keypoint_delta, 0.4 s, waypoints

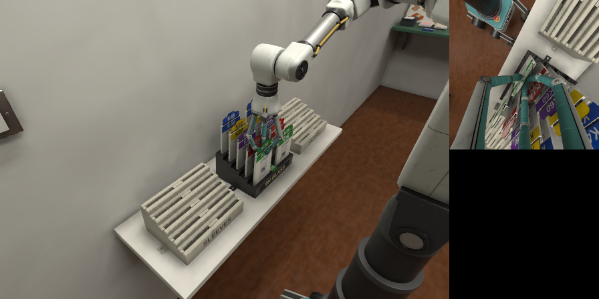R 126 531 696, 4 100 0, -77 3 64, 2, tips 0 -11 199, 4 4 199, -5 4 198. Base. Camera 698, 0 60 80, 100 0 0

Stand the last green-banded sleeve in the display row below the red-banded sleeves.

R505511500499501498492501503t500513496i487488493m514490493 B500500500
